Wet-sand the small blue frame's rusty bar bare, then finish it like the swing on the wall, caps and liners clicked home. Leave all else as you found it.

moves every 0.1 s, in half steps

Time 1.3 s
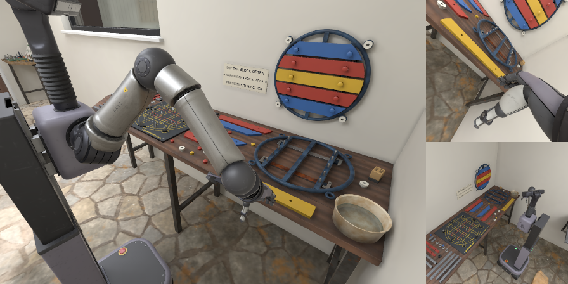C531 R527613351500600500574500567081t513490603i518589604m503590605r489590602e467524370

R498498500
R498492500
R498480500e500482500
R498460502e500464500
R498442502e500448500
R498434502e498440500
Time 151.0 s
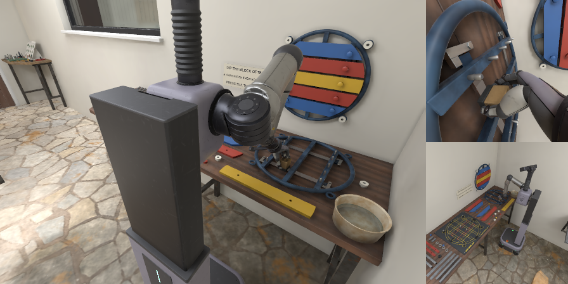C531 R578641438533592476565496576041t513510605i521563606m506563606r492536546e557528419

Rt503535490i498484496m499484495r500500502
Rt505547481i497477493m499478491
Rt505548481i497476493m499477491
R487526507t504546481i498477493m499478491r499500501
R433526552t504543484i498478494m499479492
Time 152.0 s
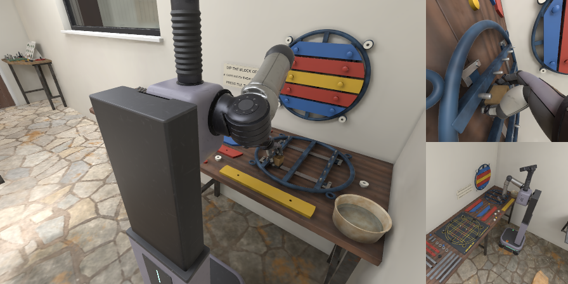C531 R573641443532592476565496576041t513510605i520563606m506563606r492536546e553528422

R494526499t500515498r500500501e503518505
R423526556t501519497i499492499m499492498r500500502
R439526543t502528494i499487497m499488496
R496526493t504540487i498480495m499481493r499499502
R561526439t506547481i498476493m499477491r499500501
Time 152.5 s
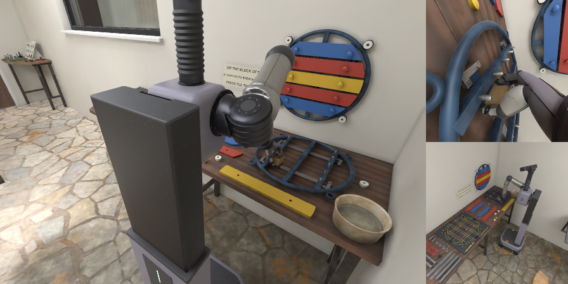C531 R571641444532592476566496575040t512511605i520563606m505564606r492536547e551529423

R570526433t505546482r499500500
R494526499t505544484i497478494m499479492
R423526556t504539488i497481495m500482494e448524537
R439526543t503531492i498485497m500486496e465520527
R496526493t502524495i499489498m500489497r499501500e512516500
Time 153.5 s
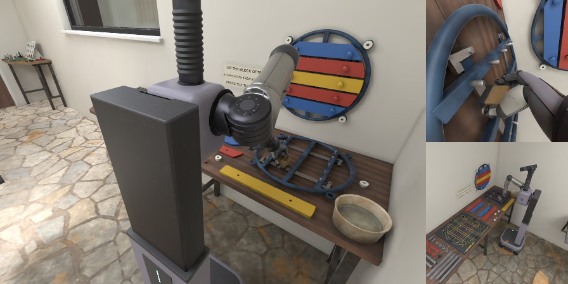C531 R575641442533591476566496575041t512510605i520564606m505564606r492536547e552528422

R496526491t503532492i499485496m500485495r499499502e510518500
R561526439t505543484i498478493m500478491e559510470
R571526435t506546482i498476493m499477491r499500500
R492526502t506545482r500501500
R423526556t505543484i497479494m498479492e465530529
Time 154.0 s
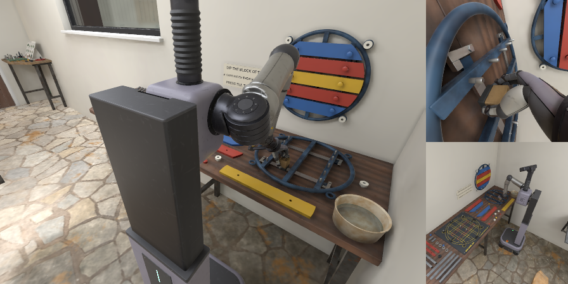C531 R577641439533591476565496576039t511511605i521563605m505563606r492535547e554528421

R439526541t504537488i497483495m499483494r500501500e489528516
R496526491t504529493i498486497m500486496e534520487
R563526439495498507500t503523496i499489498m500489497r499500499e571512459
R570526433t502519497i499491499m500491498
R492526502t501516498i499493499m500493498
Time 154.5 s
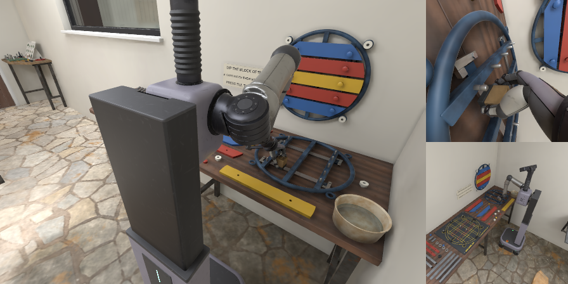C531 R576641440533591476565497576041t513510605i521563605m506563606r492536546e557529419

R423526556t501515498
R439526543t501520497i499491499m499492498r499500501
R496526493t502530493i498486497m499487496r499500502
R564526440t504541486i498480494m499480493
R581524427t505547482i497476493m499477491r499500501
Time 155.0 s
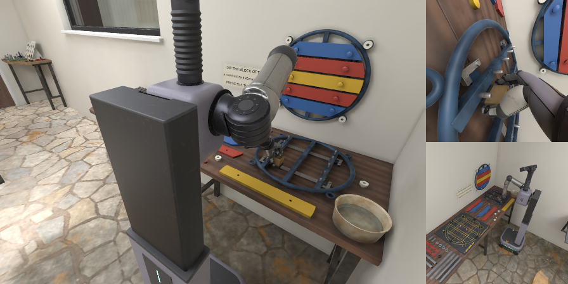C531 R573641443533591476565496576040t512511605i520563606m505563606r492536547e554529421

R534516467t505545483i498478494m499478492
R478502513t504543484i498479494m499480492
R459478529t503538488i498482495m499482494r500501500
R466448523t503530493i498486497m500486496
R489414506t502524495i498489498m500489497
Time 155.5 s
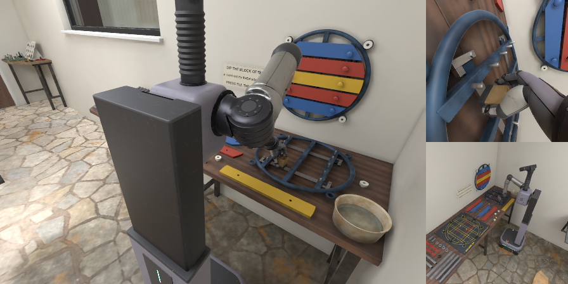C531 R574639441531592475566499576040t512511605i520563606m505564606r492536547e554525420

R509398486t502519497i499491499m500491498
R539410460500500502500t501516498i499493499m499493498
R566432434t501514498
R595462412503498504500t501517498i499492499m500492498r500500501
R611482392503498504500t501525496i499488498m500488497r500499501
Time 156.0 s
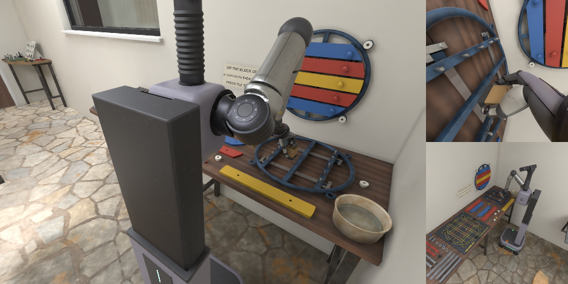C531 R583623434530592475565499576041t512510605i520564606m505564606r492536547e556510407

R616494375503498505500t503535490i498483496m499483494
R611498362t504541486i498479494m499480492e592496359
R597498350503500504500t503540487m499480493e581500343
R579498344503498504500t503538488i498480495m500481493r500501500
R559498335503498504500t503535489i498483496m499483494
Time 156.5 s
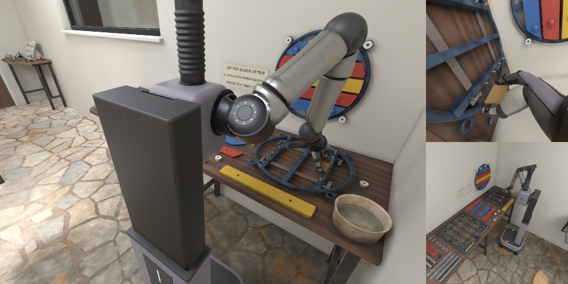C531 R605622407527594478565500576040t512511605i521563606m506564606r492536547e573508380

R542498331503498504500t503529493i498486497m499486496r500501499
R529500329503498504500t502523496i499489498m499489497e499498351
R523500336503498505500t501518497i499491499m500491498e488496388
R517502360t501515498i499493499m500492498e486496429
R511500392t501515498m500493498e488496462
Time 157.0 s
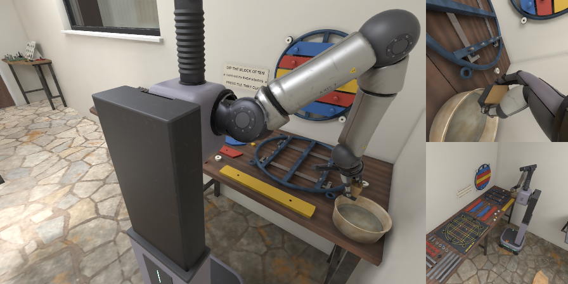C531 R612622375525595481563499577041t512511605i520564606m505564606r492537547e574508352

R505500434t501518497i499491498m500491497r500499501e493498483
Rt502527494i499487497m499487496e497498495
Rt503537489i498482496m499482494
Rt504544484i498478494m499478492
Rt504543484m499479492
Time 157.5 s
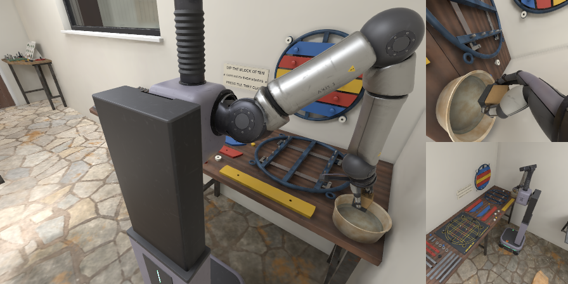C531 R613622366524595481563500577040t512511605i521563606m505564606r492536547e573507350

Rt504541485i498479494
R498506502t504535490i497483496m499483494r500501499e507506507
R498532502t503528493i498487497m500486496e529528521
R499562504t503522496i498489498m500489497e545554522
R498586502t502518497i499491499m500491498e555578511
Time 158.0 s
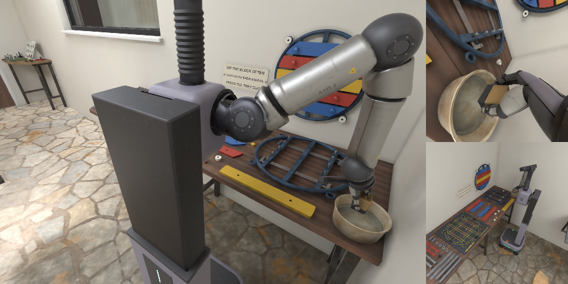C531 R613626367524595480563500577040t512511605i521564606m506564606r492537547e576510353

R498590502t501515498i499493499m499492498
R498570500500500500500t501514498m499493498
R498536500t501518497i499491498m499491497r500499501
R498488500t502527494i499487497m500487496
R498448500t503539488i498481495m500481494
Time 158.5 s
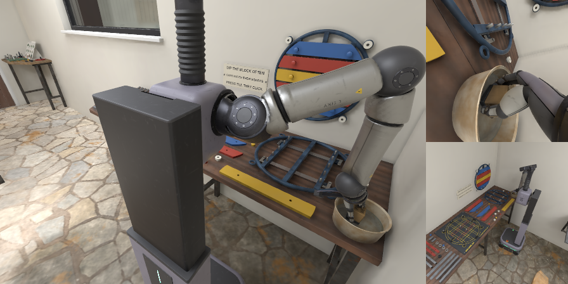C531 R613637367524595480563500577041t512510605i521563606m505564606r492536547e583521352

R498422500t505547481i497476493m499477491e461430520
R497416507t505546482i497477493e456424535
R494424524t505544484i497478494m499479492e460434545
R492440551t504539487i498480495m500481493r500501499
R488462592498502498500t503532491i498484496m500484495
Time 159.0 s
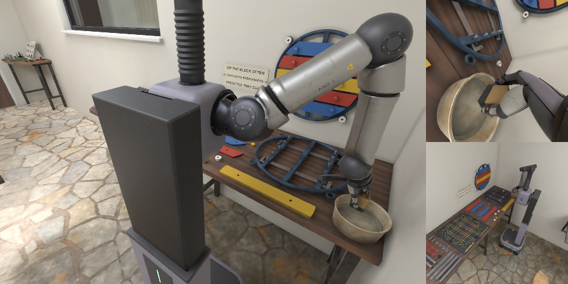C531 R613623370524595481563500577040t512511605i521563606m505564606r492536547e575508359

R482482626497502496500t502525495i498488498m500488497
R476494656497504496500t502520496i498490498m500490497
R466500670497502496500t501517498i499492499m500492498
R451500675497502496500t501514498i500493499m499493498
R434500670497502496500t501517498i499492499m499492498r500499501
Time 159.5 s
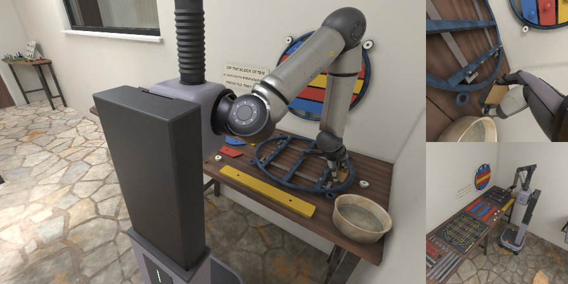C531 R610621394526594478565500576041t512510605i520564606m506564606r492537547e569506386

R414500662497504496500t502525495i499489498m499489497
R395502651497504496500t503536490i498483496m499483494e374512637
R381502640499504496500t504543484i498478494m499479492e362512615
R376506627499504496500t504542485e372514586
R383520607t504541486i497479495m500480493e407522563
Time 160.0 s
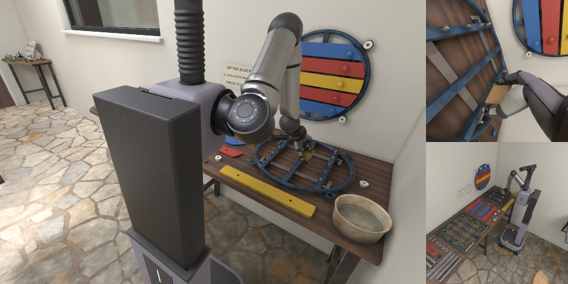C531 R592621425528593476566499575040t512512605i521564606m505564606r492536548e545508413

R401540587498502498500t504538488i497481495m500481493r500500499e456536547
R432568558t503531492i498484496m500485495e518558537
R462586532t502525495i499488498m500488497e556576528
R484586513t501520496i499490498m500490497e562578522
R496576503t501516498i499492499m500492498e547572519
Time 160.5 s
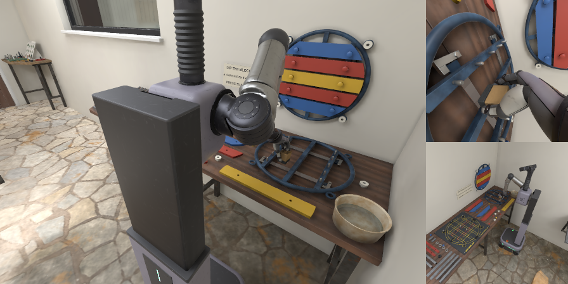C531 R576633440529592474567500574041t512511605i520564606m505564606r492536547e545519421

R503564495t501514498i499493499m500493498e530564518
R491554504t501517498i499492499m500492498r500500501e512554520
R447540539t502526495i499488498m500488497e496546521
R421526556t504537489i498482495m499482494e503540514
R456526527t506545483i498477493m499478491e530530496
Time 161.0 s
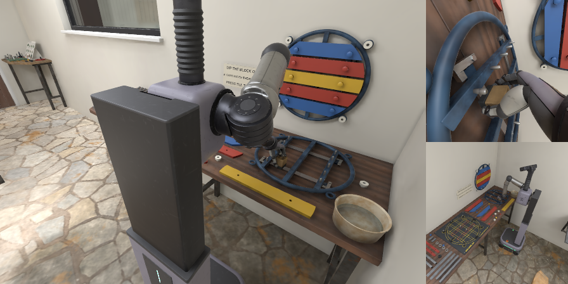C531 R572641443531592475568497573040t511511605i520563606m505564606r492536547e548528424

R518526478t506543485i498478494m499479492r499500500e558520476
R575524434t505540486i498480494m500480493e579512458
R576526432t504537488i498482495m500483494r499501500
R494524501t502530493i498486497m499486496
R423524556497502507500t502524495i498489498m499489497
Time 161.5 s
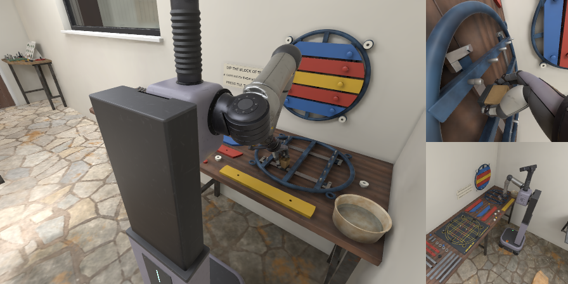C531 R577641439532592475567497574040t512511605i521563606m506563605r492536546e556528420

R439524543t501519497i499492499m499492498
R496524493t502516498i499493499m500493498
R561524439t502515498
R570524433t502519497i499491498m500491498
R492524502t502528494i499487497m500487496r500500502e501516506
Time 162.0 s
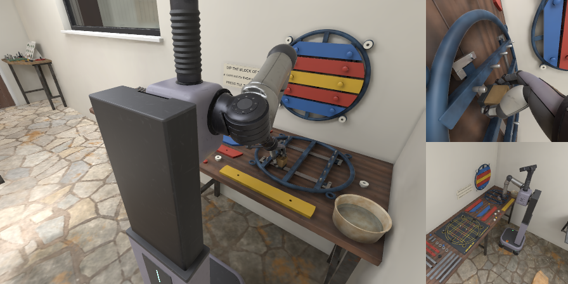C531 R576641440532592476567497574041t513510605i520563606m506564605r492536546e555528421

R423524556t503540488i498481495m499482494e454524534
R439524543t505547481i497476493m499477491
R496524493t506546482i497477493m499478491r499500500
R561524439t506544484i498478494m499478492
R568524433t505539487i498480495m499481493
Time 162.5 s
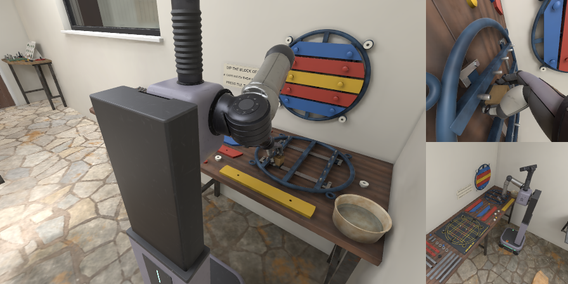C531 R573641443532592475567497574040t512511605i520563606m506564605r492536547e553528422

R492524502t503532492i498485497m499485496
R423524556t502525495i498488498m499488497e450522534
R439524543t502520497i499491499m499491498
R496524493t502517498i499492499m500492498
R561524439t502514498i499493499m500493498
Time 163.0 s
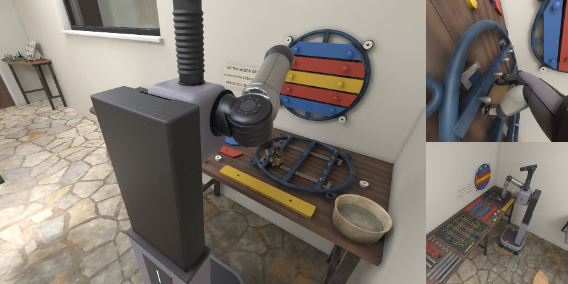C531 R571641445531592476568496574041t512510605i520564606m505564606r492536547e550529423

R570526433t501515498
R492524502t501522496i499490498m499490497r500500502
R423524556t502533491i498484496m499485495e446524537
R437524543t504545483i498478493m499479492e465520527
R491524496t506547481i498477493m499477491r499500500e510516500
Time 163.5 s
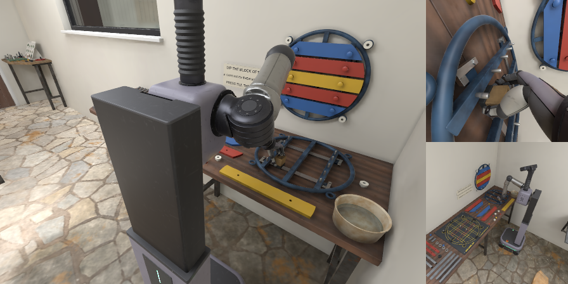C531 R572641444531592476568496573040t510511605i520563606m505564606r493536548e549529424

R544524453t506544483m499478492e547510478
R563524439t506541486i497480495m500480493r499501499e554510473
R555526446t504534490i498484496m500484495e545512479
Rt503527494i498488497m500488496e528514488
Rt502521496i499490498m499490497
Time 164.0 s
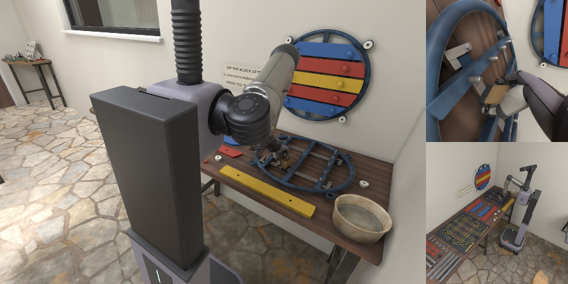C531 R578641438532592476567497574040t512511605i521563606m506564606r492536546e555528420

Rt501518497i499492499m499492498
Rt500515498i499493499m499493499
hold
R485524507t501523496i499489498m500489497r500499502
R431524552t502535491i498483496m499484495e459520531
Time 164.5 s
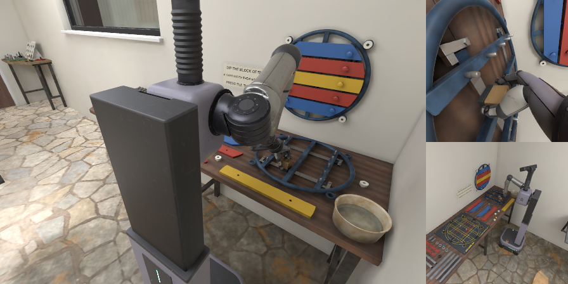C531 R579641438532592475567496574041t513510605i520564606m505564606r492536546e555528420

R399524577t505547482i497476493m499477491e460528532
R436524545t505546482r499501500e494526513
R506524487t506544484i498478494m500478492e540518484
R571524435t505540486i499479495m500480493e571510459
R574526432t504534490i499483496m499483495
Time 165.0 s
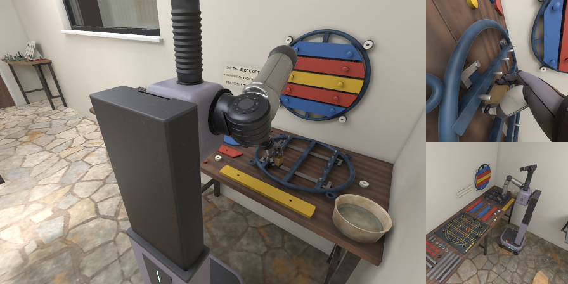C531 R573641443532592476567497574040t512511605i520563606m506563606r492536546e555529421

R494524501t502527493i498487497m499487496
R423524556t502522496i498490498m499490497
R439524543t501518497i499492499m500492498
R496524493t502515498i499493499m500493498r499500500
R561526439e557510468
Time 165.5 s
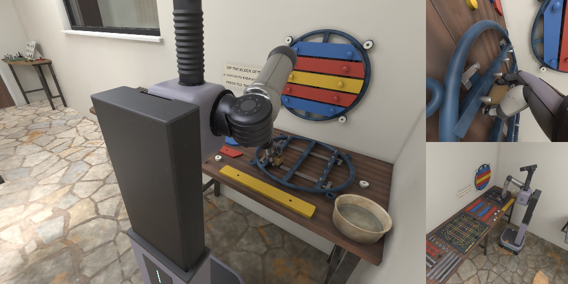C531 R571641445531592476568496574041t512511605i520564606m506564606r492536547e553529422

R570526433t502520497i499490498m499490497r499500501e557512468
R492524502t502531493i499485497m499485496r500500502e501518506
R423524554t504543485i498479494m499480493e452524536
R439524543497500507500t505547481i497477493m499477491e465522529
R496524493t506545482m499478491r499500500e508514500
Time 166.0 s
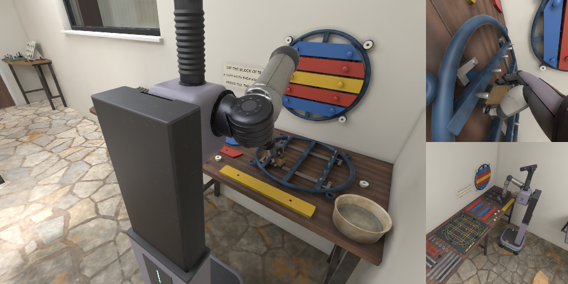C531 R572641444532592475568496573040t510512605i520563606m505564606r493536548e552529422

R561524439t506542484i498478494m499479492r499500499e555508469
R568524433t505537488i499481495m499482494
R492524502t503530493i499486497m499486496
R423524556t502524495i498489498m500489497
R439524543t501519497i498491499m500491498
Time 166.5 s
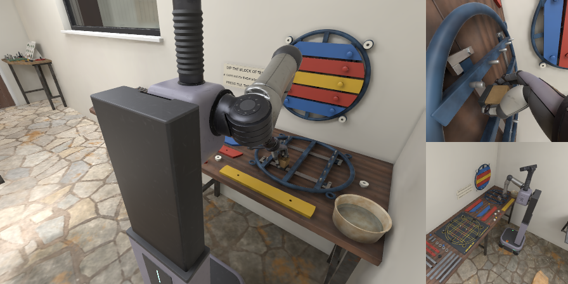C531 R575641442532592475568496573040t512511605i520563606m505564606r492536547e554529421

R496524493t502516498i499493499m500492498
R563526439t501514498m500493498e559510468
R571526435t501517498i499492499m500492498r499500501e559510468
R492524502t501526495i499488498m499488497e499518506
R423524556t503538488i498482495m499482494r500500502e450524536
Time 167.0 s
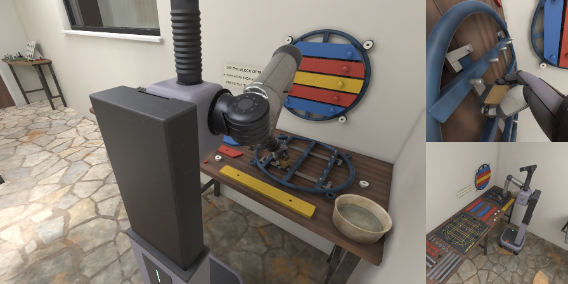C531 R577641439532591475567496574041t513510605i520563606m506564606r492536546e556528420

R439524543t505548481i497476493m499477491
R496524493t506546482i497477493m499478491r499500500
R561526439t506543484i498478494m499479492
R568526433t505539487i499481495m499481493
R492524502t503531492i499485497m499485496
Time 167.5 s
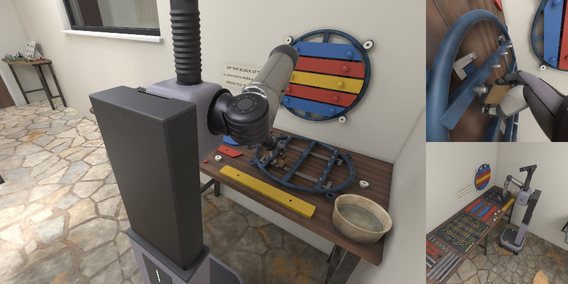C531 R576641441532591475567496574040t512511605i521563606m506564605r492535547e556528420

R423524556t502525495i498489498m499489497r500501500e450524536
R439524543t501520497i498491499m499491498e467522527
R496524493t502516498i499492499m499492498e514514497
R563526439t502514499i500493499m499493499e557510470
R570526433t501517498i499492499m500492498r499500501e555510471
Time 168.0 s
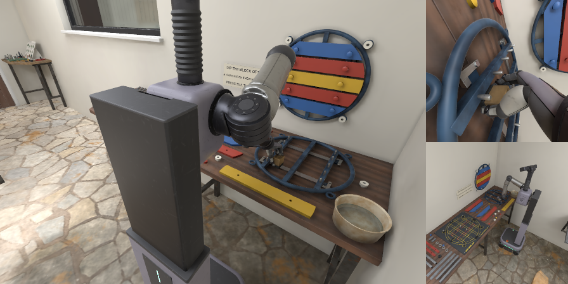C531 R573641443532592476567496574041t513510605i520563606m505564606r492536546e553529422

R492524502t501524496i499489498m500489497e496516509
R423524554t502535491i498484496m499484495e448524537
R439524543t505547482i497477493m499478492e465520527
R496524493t506546482e512514498
R561526439t506542485i498479494m499479492r499500500
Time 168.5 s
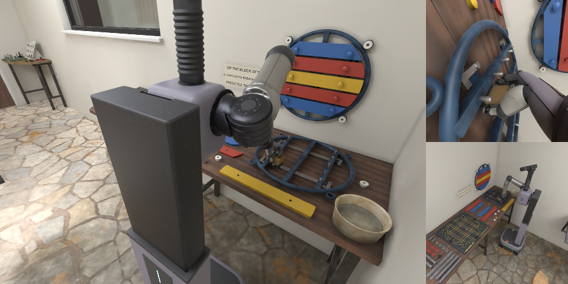C531 R571641445532592476568496574040t511511605i519563606m506564606r492536547e551529423

R571526435t505538488i499481495m499481494
R492524502t503531492i499485497m499485496
R423526554t502525495i499488498m499488497
R439526543t501520496i499491498m499491497
R496526493t502516498i499492499m499492498r499500499
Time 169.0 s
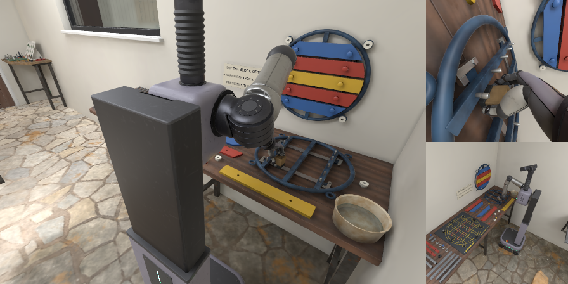C531 R572641444532592476568496573041t511511605i521564606m506564606r492536547e550529423

R561526439t502513498i499493499m500493498e559510470
R568526433t502516498i499492499m500492498r499500500e559510470
R492524500t502525495i499489498m499489497r500500502e499518506
R423524554t502536490i498483496m499483495e450524534
R439526543t505547481i497476493m499477491e465522527
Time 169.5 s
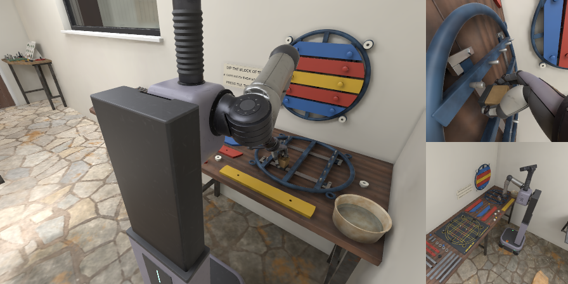C531 R577641440532591475568496574041t512510605i521563606m505564606r492536547e552528422

R496526493t506546482i497477493m499477491r499500500e510514500
R562526441t506543485i498478494m499479492e556510473
R569526435t505538488i498481495m499481494e554510473
R494524501t503531492i498485496m499485495e499516506
R423524554t502525495i498489498m499489497r500501500e450524534
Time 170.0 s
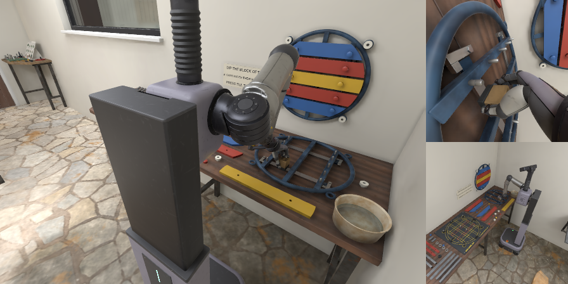C531 R577641440532591475567496574040t512511605i520563606m506563606r492536546e554528421

R439526541497500507500t501520497i499491499m499491498e465520527
R493526495t502516498i499493499m500492498e507516503
R544526455t501514499i499493499m500493499r499500500e543510481
R563526439t501515498m500493498r499500501e554508473
R555526446t501522496i499490498m499490497r500499502
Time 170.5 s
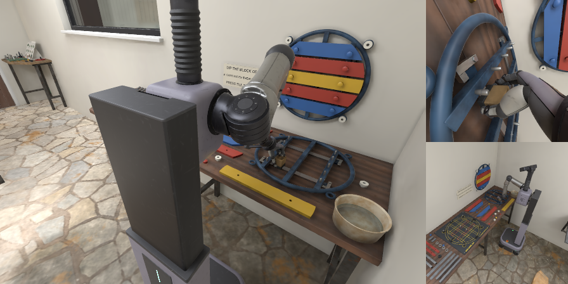C531 R575641442532591475567496574041t513509605i520563606m506564606r492536546e553528422

Rt502533491i498485496m499485495r500499503
Rt504545483i498478493m499479492r500500502
Rt505548481i498476493m499477491
Rt504546482i498477493m499478491r499501501
Rt504543484i497479494m499480492
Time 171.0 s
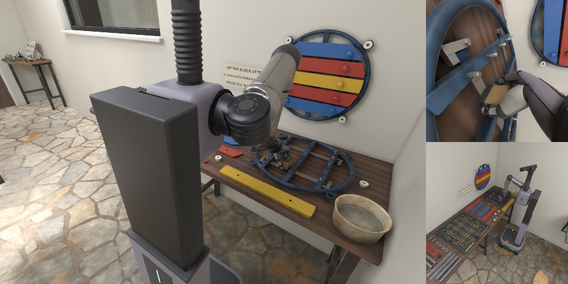C531 R579641438533591475567496574040t513511605i521563606m505563606r492535546e555528420

R485524509t503536490i497483496m499484495r499501500
R433524554t502527494i498487498m499488497
R401526579t501520497i499491499m500491498e456528535
R438524547t501516498i499492499m500493498e493526514
R506526487t501514498i499493499m500493498e542518484
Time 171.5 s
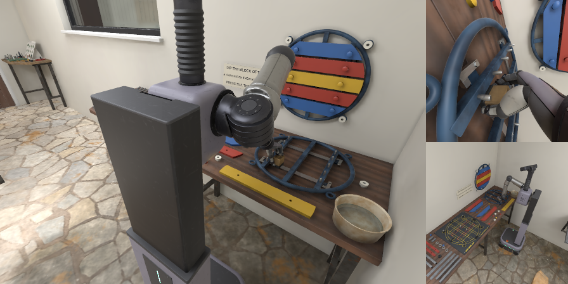C531 R571641445532591475568496573041t512510605i520564606m505564606r492536547e551529423

R570526433r499500501e573510459
R576526430t501518497i499492498m500492498r500500502
R494524499t502529494i499487497m499487496r500500503
R423524556t503542486i498480494m499481493
R439524543t505548481i498476493m499477491r499500501
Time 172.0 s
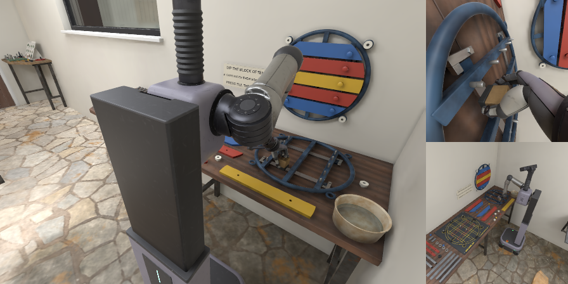C531 R575641442532591475568496574040t511511605i520563606m505564606r492536548e555529421

R496524493t506546481
R561526439t506544483i498477494m499478492r499501499e557508468
R569526435t505539487i497481495m499481493e557510468
R492526502t503532492i497485497m499485496e501518506
R423526556497502507500t502525495i498489498m500489497e452524536
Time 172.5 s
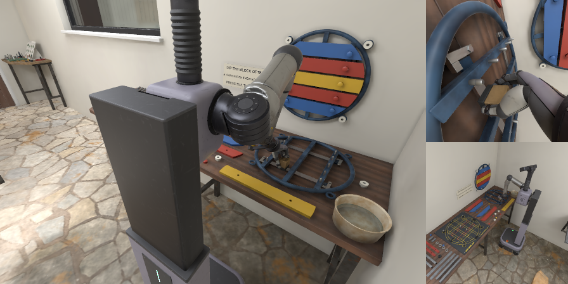C531 R577641440533591475567496574040t512511605i520563606m505564606r492536546e557529420

R439526543t502520497i499491499m500491498
R496526493t502516498i499492499m500492498
R561526439t502514498i499493499m500493498
R570526433r499499501
R492524502t501520497i499491498m499491498e499516506
